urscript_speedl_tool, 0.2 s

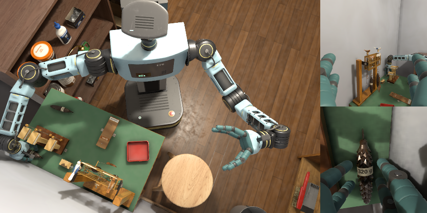R -658 1205 104, -6 99 -14, -39 -15 -91, 37, tips 18 -40 131, 19 13 140, -19 11 140, -19 -40 131. L 209 799 93, -96 -18 -20, -20 0 98, 112, tips 19 66 131, 19 -66 131, -19 -66 131, -19 66 131. Base. Camera 1237, 0 96 28, 100 0 0

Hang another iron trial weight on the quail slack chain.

speedl(in_tool([0.003, -0.003, 0.020, 0.00, 0.00, 0.00]), a=5) # right
rq_move(171) # right
set_thumb([0.000, 0.000, 0.000]) # right
set_index([0.000, 0.000, 0.000]) # right
set_middle([0.000, 0.000, 0.000]) # right
set_ring([0.000, 0.000, 0.000]) # right
speedl(in_tool([0.000, 0.000, 0.000, 0.00, 0.00, 0.00]), a=5) # left
rq_move(0) # left
set_thumb([0.000, 0.000, 0.000]) # left
set_index([0.000, 0.000, 0.000]) # left
set_middle([0.000, 0.000, 0.000]) # left
set_ring([0.000, 0.000, 0.000]) # left
set_base([0.000, 0.000, 0.00])
